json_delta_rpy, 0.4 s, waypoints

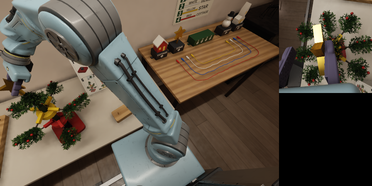R 457 429 456, -20 69 -69, 95 30 2, 50. Base. Camera 3 153 810, 49 -25 -83, -46 -89 0

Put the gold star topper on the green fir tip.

{"arm": {"position": {"x": 25.5, "y": -58.4, "z": 76.9}, "rotation": {"roll": -0.1, "pitch": 0.0, "yaw": 0.1}}}
